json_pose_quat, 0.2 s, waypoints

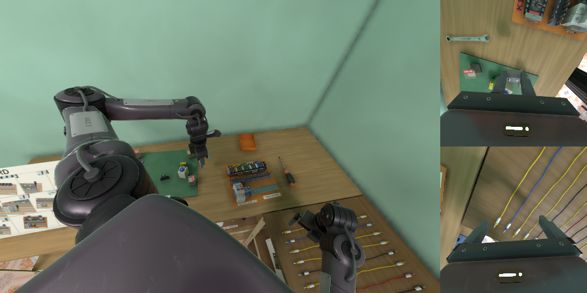R 431 -102 60, 0 0 -100, 0 -100 0, 110. L 362 414 138, 0 0 -100, -47 -88 0, 29. Base. Head 43 48. Camera 111 57 713, 49 45 -75, 68 -73 0
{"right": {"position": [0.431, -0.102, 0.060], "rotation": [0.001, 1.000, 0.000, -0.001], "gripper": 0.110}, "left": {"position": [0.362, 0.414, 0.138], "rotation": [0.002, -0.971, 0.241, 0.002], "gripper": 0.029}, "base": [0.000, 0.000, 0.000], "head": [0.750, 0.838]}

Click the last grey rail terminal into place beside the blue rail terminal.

{"right": {"rotation": [0.000, 1.000, 0.000, -0.001]}, "left": {"position": [0.382, 0.364, 0.138], "rotation": [0.000, -0.977, 0.213, 0.000], "gripper": 0.000}}
